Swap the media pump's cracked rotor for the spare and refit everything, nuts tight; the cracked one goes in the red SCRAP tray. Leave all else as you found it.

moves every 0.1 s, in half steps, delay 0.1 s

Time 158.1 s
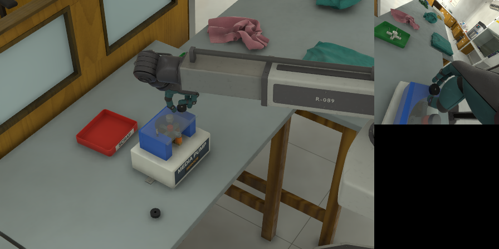C542 R488787590499600500587501550031t515524622i524569623m507570623r492531578l482532570e491736566

R499498503499504498500t499500500m500495500
Rt500507498i499495499m499495498r500500499
Rt502523491i498489497m499488495r500499496l501500497
R501500502500486500500t504533485i497483495m499483492l501499496
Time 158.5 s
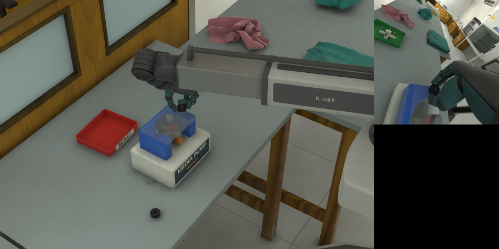C542 R489786591500600500589500546025t515526622i524565623m507567624r492532578l482532570e490736568

R501500502500442500500t503527489i498487496m500486494r500499496l502499496
R501500502500402500500t502523491i498489497m500488495r500499496l501499496
R501498502500386500500t502526489i498487496m499486494r500499496l501499496
R501498502500386500500t502527488r500499496l501499496
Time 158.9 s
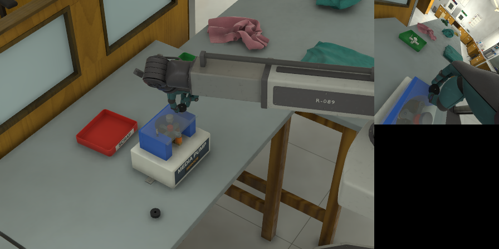C542 R488786590500600500555500584022t516528621i523564623m507566623r492530573l483531564e498736561

R501500502500384500500r500499496l501500496
R501500502499384503500t501525489m500487494r500499496
R504498502499384503500t500525490i499488497m500488495r500499496l500500498
R504498502501386502500r500499496l500500498
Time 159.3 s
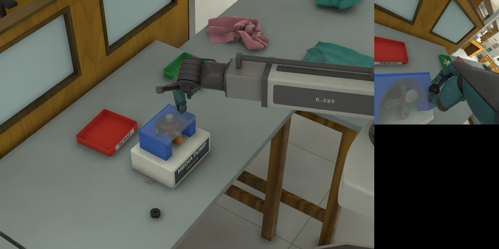C542 R488786590501600499470501596021t517528621i523564623m505565622r492529569l484531560e521735557

R502500503499392503500
R502498503499396503500t499523491r500500496l500501499
R503498505499396503500t499522492i498489497m501489496l500501499
R501500506499396503500t499520492m501490496
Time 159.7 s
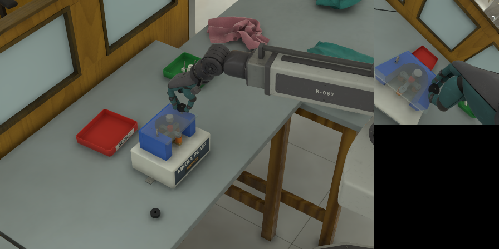C542 R489786590501600500410501543021t516529621i524564623m505566622r492528566l483531557e536735568

R501498506498392501500t498520493r500501497
R501498506498388501500t498519493i498490497
R499500505497384502500t499521492i498489497m499488496
R499500505497384502500
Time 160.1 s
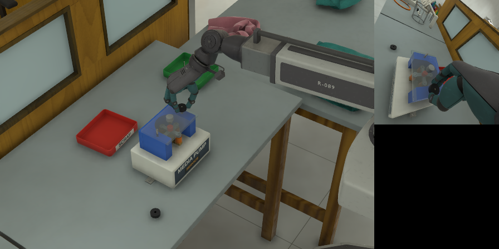C542 R489786590500600501407501463022t515528621i523564623m507566623r492529564l483531556e535735587

R500498507497386499500t500525489i498487496m499487494
R497500506499386498500t500526489m499486494
R497500506497386499500i498486496
R498498504497386499500t500523491i498487496m500488495
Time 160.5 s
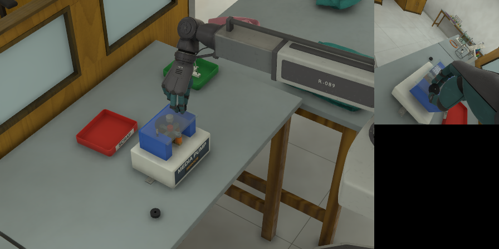C542 R489786590499600501469501405021t515529621i523564623m505566622r492529564l483531556e518735602

R496498505499412498500t500510497i499495499m501495498r500500499
R496498505499448498500t500499500i500501500m501500500r500500501
R498498504499474498500m500501500r499500500
Rt499499500r500500499
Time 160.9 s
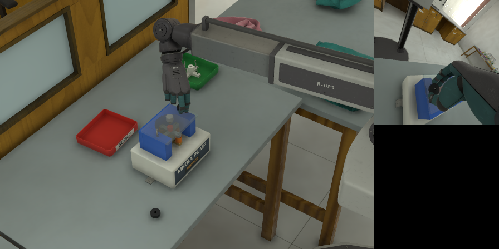C542 R489786590499600500524500403024t516528621i524567623m506568623r492529564l483531556e501736604

Rt499499500i499500500m500500499r500500499
Rt499498500i500501500m500502500r501500500
Rt499494500i500505500m500505500r500500503l500500502
Rt499495500i500506500m500505500r499499505l500499506
R500500500500530500500r499501509l499500510
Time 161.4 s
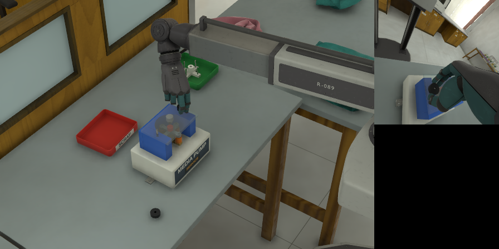C542 R489786590500600500526500403030t515525621i524569623m506570623r493529565l483531557e499735604

R500500500500578500500i500502500m500501500l500500506
R501500502500606500500r500501505l500500505
R502500503500614500500t500500501r500501503l500500504
R501500502501616502500r499501503
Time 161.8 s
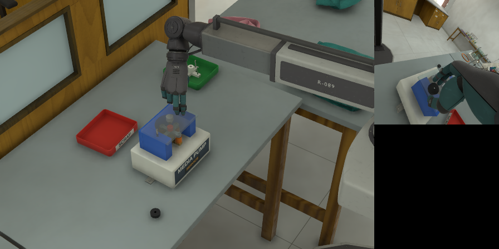C542 R488786590500600501478501403037t515522621i524574623m506574623r492530574l482531565e512735604

R501500502501616502500
R501498502501616502500r500501502l500501502
R501498502501616502500r500501501
R503500501501614502500l500501502
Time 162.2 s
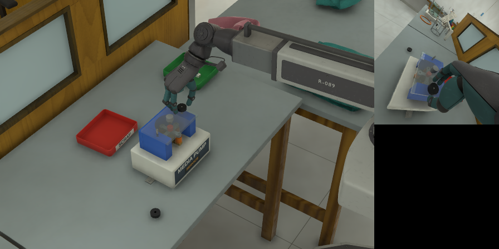C542 R488786590501600500411501455037t515522622i524574623m506574623r491531577l482531568e532735592

R501500502501610502500l500501502
R500500500504608502500
R498500501503606501500
R498500501503606501500
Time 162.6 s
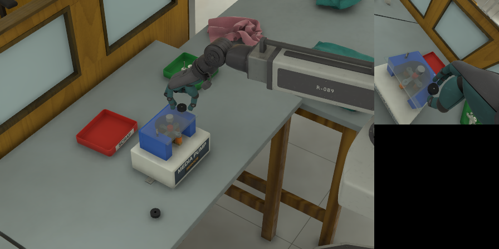C542 R489786590501600499407501537037t515522622i524574623m506574623r491532578l482532570e538735573

R499500503503610501500
R499500503503614501500
R498500504502616499500
R498500504502616496500
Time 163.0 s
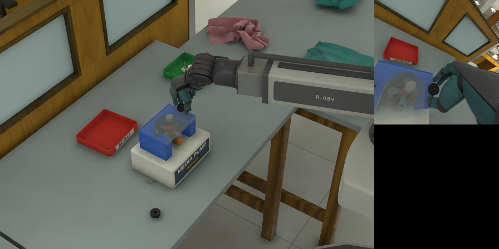C542 R489786590499600499465501594037t515522622i524574623m506574623r491532578l482532570e526735559

R499500503502616496500
R500500504501616497500
R500500504499614498500
R499500503501602497500t500503500i500497500m500498500
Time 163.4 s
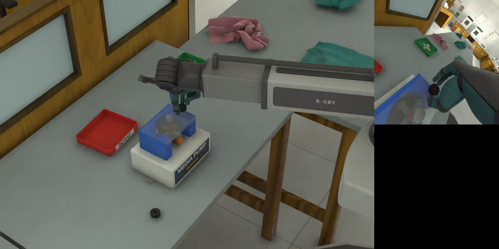C542 R489786590499600500540501592037t515522622i524574623m506574623r491532578l482532570e503735559

R499498503501570497500t500506500i500495500m500495500
R502498503499538498500i500495500
R502500503499516498500t500505500i500495500m500495500
Rt500500499i500495500m500495500
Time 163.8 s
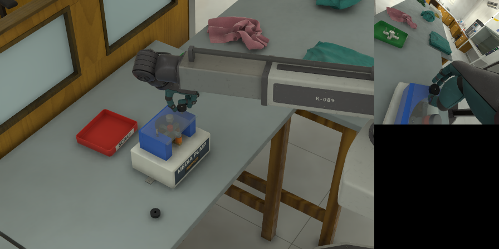C542 R489786591499600500588501547029t515526622i524569623m506570623r491532578l482532570e490735567

R501500502t501504499i500499500m500499500
Rt502519493i499493498m500493497r500499497l501500498
R501500502500482500500t504535485i498485495m500485493r500499496l502499496
R499500503498438501500t506542478i497480493m499480491r500499496
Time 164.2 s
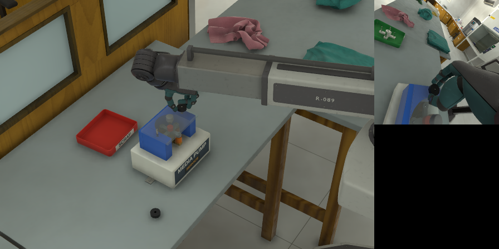C542 R489786590500600500589500546024t515527622i523566623m506567623r491532578l482532570e490736567

R502498503498400501500t506542476i497479493m499480490r500499496l502499496
R502498503500388500500i497479493m499479490r500499496l502499496
R502498503503386501500t504539478i498480493m500481491r500499496l501499496
R502498503501384502500t503536482i498482494m500484493r500499496l501499496
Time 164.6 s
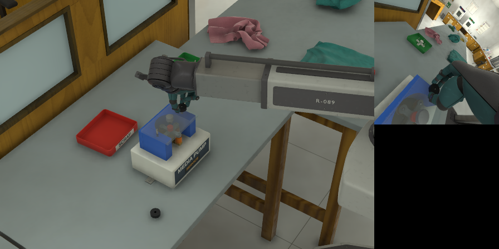C542 R488786590500600499544501590020t517529622i523565622m505565622r492530573l483530564e504735558

R502500503501386502500t501530486i499486496m501487495r500499496
R500500504501386502500t499523491i499490498m501491497r500499496l501500497
R500498504499388503500t498517494i499493499m501494498r500499496
R500500504499392503500t497513496i499495499m501496498r500499496
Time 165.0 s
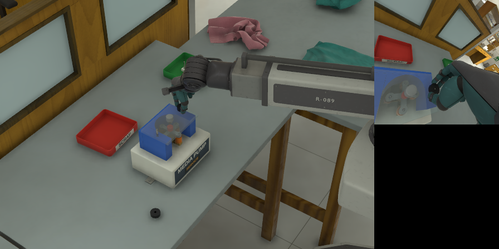C542 R488786590501600500458501591021t517529622i524565623m505565622r492529569l484529560e527735559

R500500504499394503500t497509497i499497499m500497499r500500496l500501499
R500500504499396503500i499496499r500500496
R500500507499396503500t499516494i499492498m500492497
R500500507498392501500t501526490i498487497m500487495r500501498
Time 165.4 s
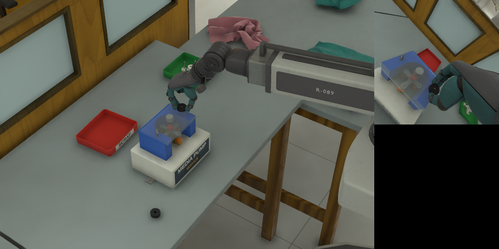C542 R489786590501600501405501532023t515528622i523566623m506567623r492529566l483530557e538735573

R499500505498388501500t502533485i498483495m500484493r500501498
R499498505497386502500t502534484i498482495m499483493
R498498504496384500500t502533485i498483495m499484493r500500498
R498498504497384499500t502531485i497484495m499485493l500501500
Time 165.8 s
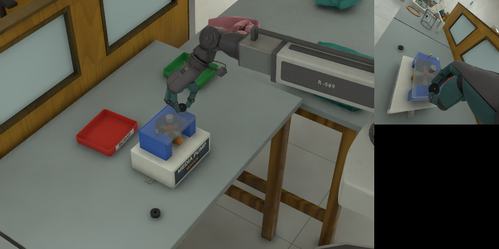C542 R489786590500600502413501451021t515530622i524565623m506566622r492529565l483530557e532735592

R498496504497384499500t502528488i497486496m500486494
R498494504497386499500t502525490i497488497m500488495
R498494504499390498500t501522491i498489497m500489495
R498496504498418497500t501520492i498490497m500490496r499500498
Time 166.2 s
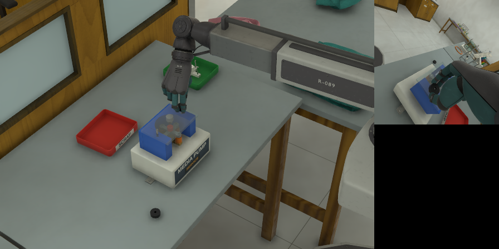C542 R489786590499600501482501402021t514530622i524565623m506566622r492529564l483531556e512735604

R498496501498450497500t501518493i498490497
R498498501499476498500
Rt502524491i498487497m500487495r500500499
Rt503528488i498485496m499485494
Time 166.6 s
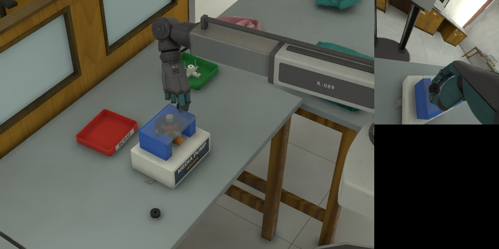C542 R489785590499600500525501403022t514530621i524565622m506567622r492529564l483531556e500735604

Rt504530486i497483495m499483493
R498498501t503527489i497485496m499485494
R498488501500504500500t503524491i498487497m500487495
R499478503500512500500t502522492i498488497m500488496
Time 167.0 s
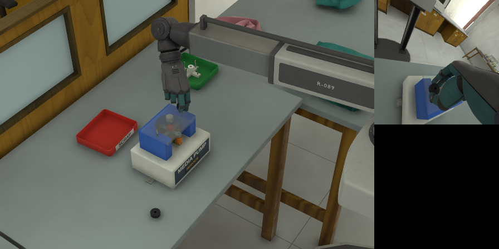C542 R489785590500600500526500403021t514530621i524565623m506566622r492529564l483531556e500735604

R500466504500522500500t502520492i498489497m500490496
R503458505500532500500t501519493i498490497
R507470512498538501500t501518493m500490496
R512490521498542501500t501517494
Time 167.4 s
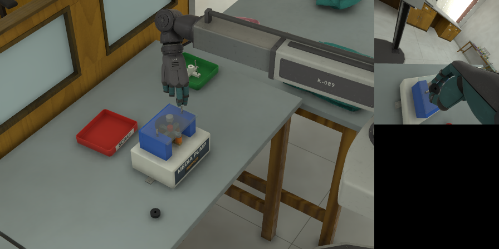C542 R489778591500600501510501400022t514530621i524565623m506567622r492529564l483531556e504728605

R517514529500548500500i499491498m500491497
R522536538500552500500
R529554546500560500500t502517495
R531562554500568500500t502516495
